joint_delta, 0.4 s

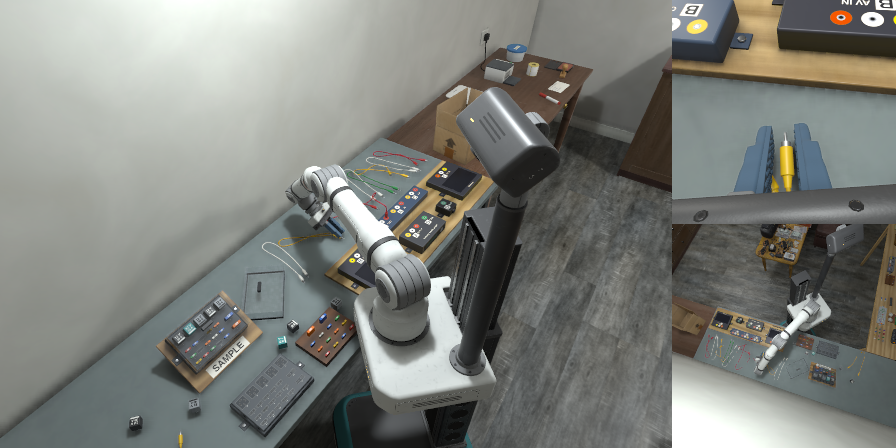R joints 72 79 56 -27 89 -25, 136 -554 30, -62 45 -64, 58 82 1, 16. Torso joints 599. Base. Camera 314 731 1279, -9 -73 -68, -99 16 -4

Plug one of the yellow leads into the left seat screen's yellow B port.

R499518483501501500500 B500500500
